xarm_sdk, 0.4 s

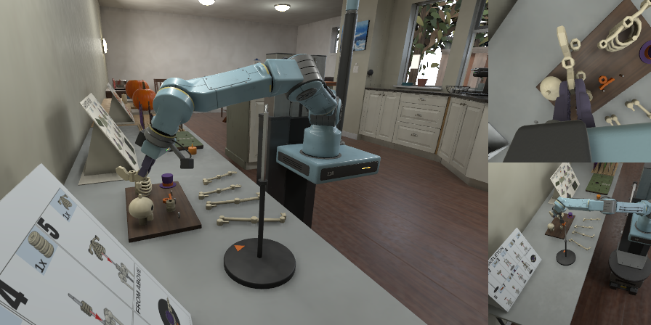R 251 -701 129, -25 -40 -88, -84 54 0, 8. Camera 931 -744 363, -86 40 -31, 41 91 2
arm.set_servo_cartesian([251.5, -701.4, 128.7, -179.9, -28.1, -122.6])
arm.set_gripper_position(90)

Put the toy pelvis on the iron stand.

arm.set_servo_cartesian([251.8, -701.4, 164.5, -179.9, -28.1, -122.5])
arm.set_gripper_position(0)
